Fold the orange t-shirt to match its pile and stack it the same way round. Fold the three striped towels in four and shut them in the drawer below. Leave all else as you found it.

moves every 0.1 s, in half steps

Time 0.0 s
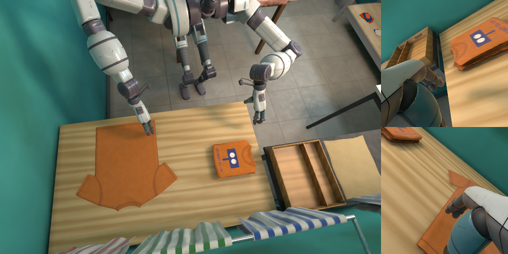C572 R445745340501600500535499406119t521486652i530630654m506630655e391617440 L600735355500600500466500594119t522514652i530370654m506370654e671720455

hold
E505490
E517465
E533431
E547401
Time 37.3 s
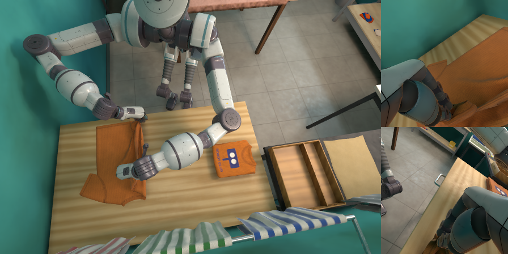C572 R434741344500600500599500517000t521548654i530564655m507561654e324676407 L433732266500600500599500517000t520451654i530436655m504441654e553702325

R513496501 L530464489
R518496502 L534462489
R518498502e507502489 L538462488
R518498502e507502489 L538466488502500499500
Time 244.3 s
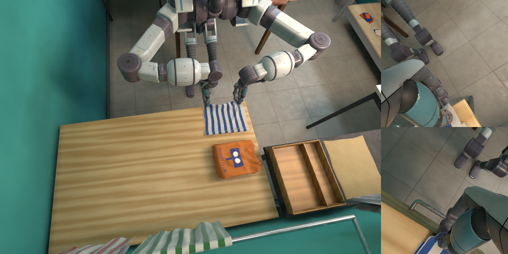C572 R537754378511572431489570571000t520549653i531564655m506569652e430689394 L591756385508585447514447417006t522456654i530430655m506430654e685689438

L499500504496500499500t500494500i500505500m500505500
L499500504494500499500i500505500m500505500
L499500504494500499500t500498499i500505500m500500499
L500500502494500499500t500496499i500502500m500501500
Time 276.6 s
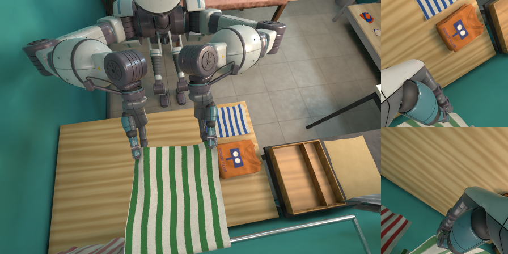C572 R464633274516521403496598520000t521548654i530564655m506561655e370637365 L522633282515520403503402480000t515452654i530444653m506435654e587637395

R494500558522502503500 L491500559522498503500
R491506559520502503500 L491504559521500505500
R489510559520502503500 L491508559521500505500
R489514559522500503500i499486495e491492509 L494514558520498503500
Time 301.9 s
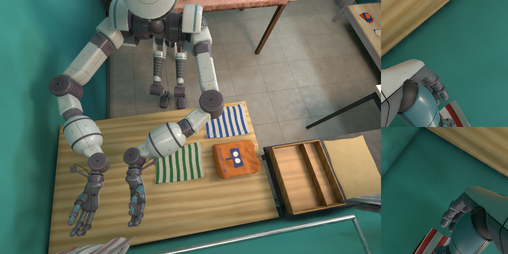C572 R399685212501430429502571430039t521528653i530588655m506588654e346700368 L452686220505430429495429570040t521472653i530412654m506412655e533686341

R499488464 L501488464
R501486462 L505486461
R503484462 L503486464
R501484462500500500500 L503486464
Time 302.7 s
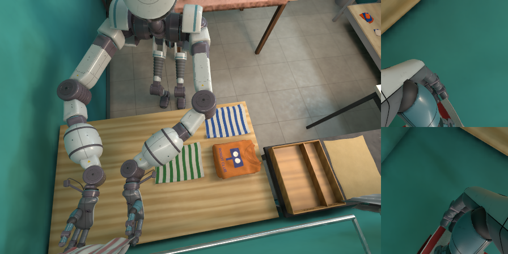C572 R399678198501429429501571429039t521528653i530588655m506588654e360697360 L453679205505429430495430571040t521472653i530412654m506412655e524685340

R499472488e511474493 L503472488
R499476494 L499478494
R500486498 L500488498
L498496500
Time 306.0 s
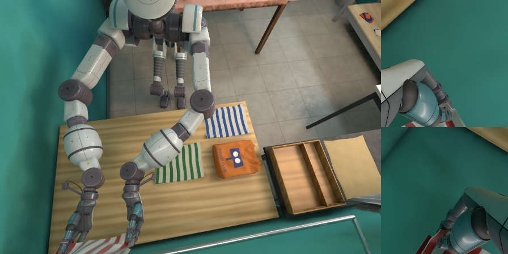C572 R399677196501429429501571429000t521546654i530563655m506561654e363696358 L453679203505429430495429571000t521452654i530434656m505439655e522684339

hold
hold
hold
hold
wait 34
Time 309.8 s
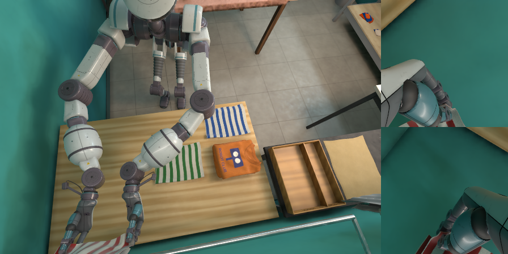C572 R399677196501429429501571429000t520546654i531562655m506561654e363696358 L453679203505429430495429571000t522452654i530434655m506439655e522684339

R499488510504500500500 L499488510504500500500
R498474520508500499500 L498476520508500499500
R495456533512500499500 L499460532512502501500
R495450539516500501500 L497452538514504501500
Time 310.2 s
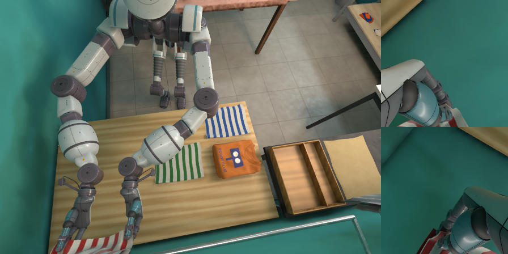C572 R398672200501434425501575434000t520546654i531562655m506561654e357690360 L452674208505434425496425566000t522452654i530434655m506439655e526680340

R494448541518500500500 L499452538516502501500
R495450539520500500500e459406530 L497454536516502501500
R495452539520498500500 L497456536514502501500
R494450541520500500500 L499454536514502501500
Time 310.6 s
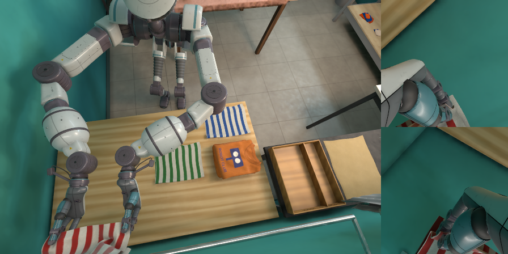C572 R398663208501444417501583444000t520546654i531562655m506561654e349673366 L452665215503442419497419558000t522452654i530434655m506439655e533672341

R494454543520500500500 L501456538516502501500
R496452543518500500500 L499452538516504501500
R496452543518500500500 L501454538516502501500e523454512
R498452542520502500500 L501454536516502501500e521454512
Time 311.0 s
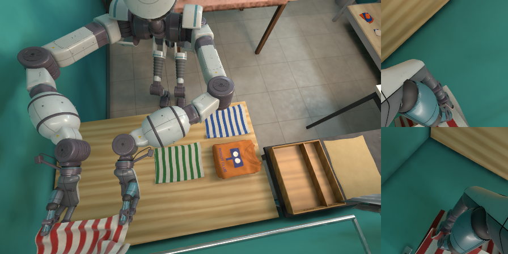C572 R397654216501454411501589454000t520546654i531562655m506561654e343659372 L452657223502451413498413549000t522452654i530434655m506439655e539664344

R500452544520502500500 L501454536518502500500
R504450546520502500500 L507452537520502502500
R508454547522502500500 L511452537520502500500
R510452547522502500500 L513450537520502500500
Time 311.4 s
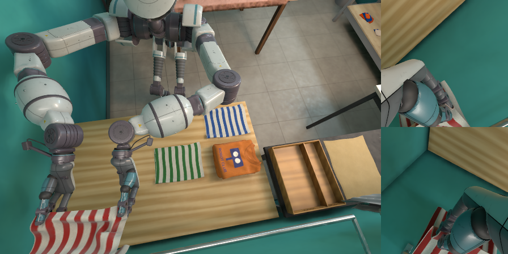C572 R397645226500467406500594467000t520546654i531562655m506561654e341646378 L453648230500464407499407536000t522452654i530434655m506439655e543656346

R510456547520502500500 L514450539520502500500
R510458547520502498500e495476516 L516452539520502500500
R513464549520502498500e493496509 L518456539520502500500e518458518
R513470551520502500500e492504505 L518464539522500500500
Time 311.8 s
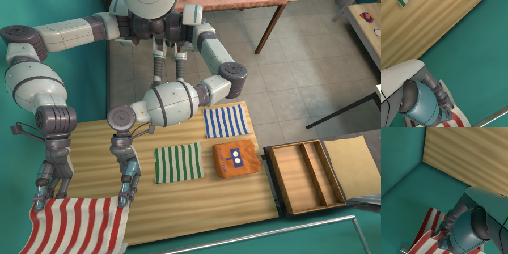C572 R400638236499480402500598480000t520546654i531562655m506561654e340641382 L456639238499477403500403523000t522452654i530434655m506439655e547649350

R511476551520502500500e495496507 L518468543522500500500
R511480553520502498500e496496504 L518476545522502500500
R511484553520504498500e496502502 L518480547522502500500
R511486555520504500500e498498502 L516482547524502500500
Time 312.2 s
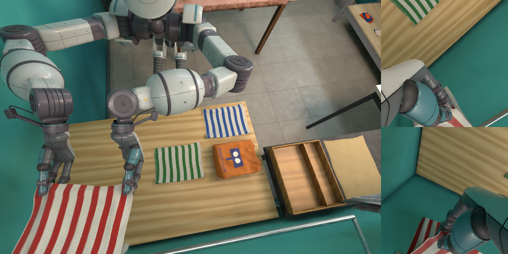C572 R402635247498494400500600494000t520546654i531562655m506561654e338640383 L459635248497492400500400508000t522452654i530434655m506438655e551642353

R509488555522502500500e500496502 L515484549526500500500
R507486558522502498500e500500500 L517486551526500500500
R509488557522504498500e502498500 L517488553526500500500
R511490557520504498500 L519488553526502498500
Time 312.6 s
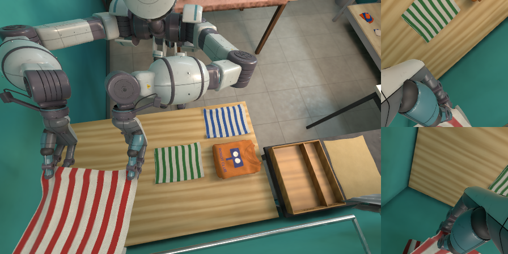C572 R404634259497509400500600509000t520546654i531561655m506561654e338640384 L462633258496509401500400491000t522452654i530434655m506438655e553638356

R513490557520504498500e506500495 L519490553526502498500
R513492557522504498500e507502493 L519492553526500500500
R513494555522504500500e510496495 L519494551524500500500
R513492553520504500500e510482501 L520496548524500500500
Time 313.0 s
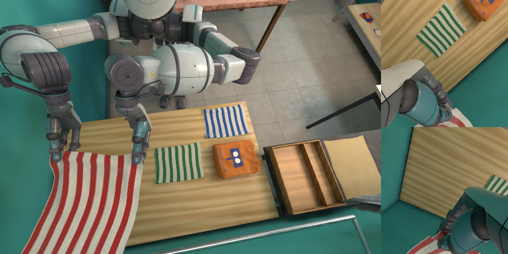C572 R407633271496523403501597523000t520546654i531561655m506561654e339639384 L465632269494526404499403474000t522452654i530435655m506438655e555635358

R517496555520504498500 L524502548522500498500
R521498554520504498500 L528504548520500498500
R523504550520504498500 L528508546518500498500
R524508548520504498500 L528512544518500498500
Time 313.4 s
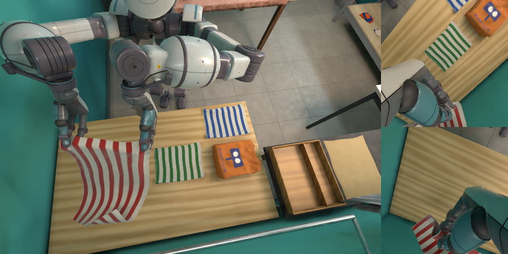C572 R412633282495535407502594535000t520546654i531561655m506561654e341636384 L470634280493538408497407462000t521452654i530435655m506438655e558635360

R524512548520504498500 L528516544518500498500
R524514548520504498500e512488499 L528516546518500498500e525502510
R522514548520504498500 L524516546518500498500e523502510
R521514550518504498500 L522516546518500498500e521504508
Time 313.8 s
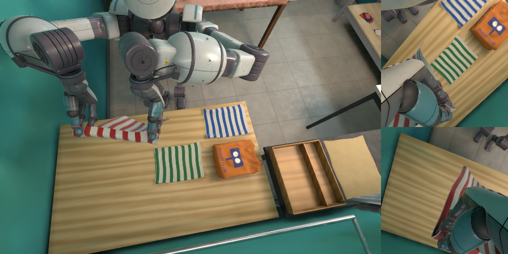C572 R417637293493548412503588547000t520546654i531561655m506561654e343634384 L475637290493548413496413452000t521452654i530435655m506438655e563635361

R519516551514502499500 L518518547514500499500e523506508
R515518549512502499500 L516520547510500499500e525506510
R513520551508502499500 L514520547506498499500
R511522551508502497500 L513522549506498499500
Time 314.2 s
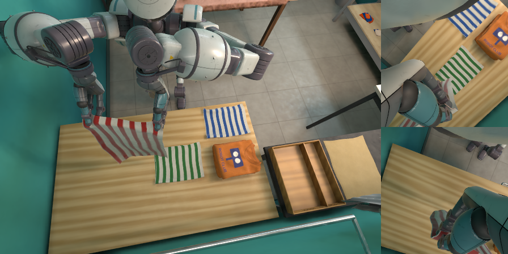C572 R420641304493553416504585553000t520546654i531561655m506561654e342633384 L478641299493553416495415447000t521452654i530435655m506438655e568636363

R509522551506502497500 L511522549506498499500
R507524550508502499500 L508524547508500499500
R504520542e487504509 L507522537
R503516530504500500500e489502509 L504518526
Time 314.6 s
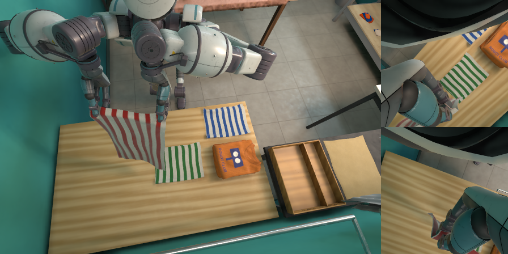C572 R421645313493556418504583556000t520546654i531561655m506561654e339635386 L479645309493556418495417444000t521452654i530435655m506438655e572639365

R501508514 L503510514504498500500
hold
R498500498
hold
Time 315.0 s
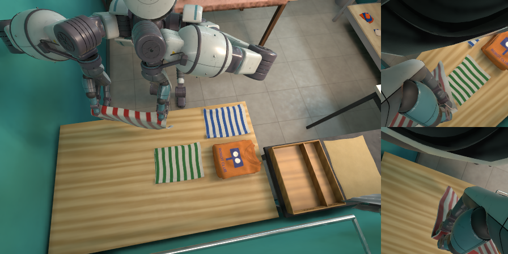C572 R421646315493557418504582557000t520546654i531561655m506561654e338635387 L479646310493558419495418443000t521452654i530435655m506438655e573639365

hold
B498500502
B488498513
B473495531
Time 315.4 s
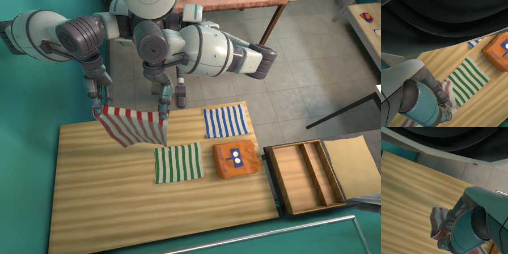C572 R424647315495558418503582558000t520546654i531561655m506561654e339635387 L482647311495558419496419442000t521452654i530435655m506438655e574639367

B457491549
B447489559
B444488562
B450490556
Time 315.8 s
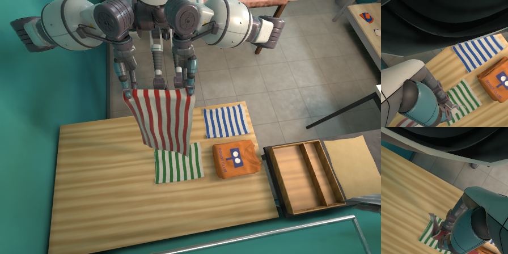C572 R451645334508557418494582557000t519546654i531561655m506561654e353635388 L508645340508557418506418443000t521452654i530435655m506438655e588639404

L496504494500500500500 B462492543
B479496524
hold
hold
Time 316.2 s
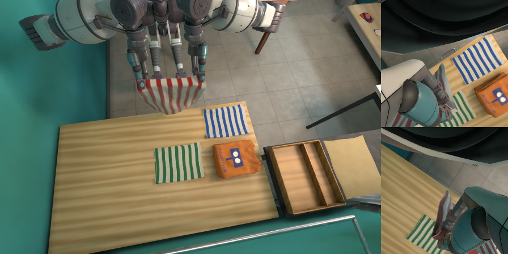C572 R459645341513557419490582556000t519546654i531561655m506561654e361635390 L516646350513557419509418444000t521452654i530435655m506438655e594639426

hold
hold
hold
hold
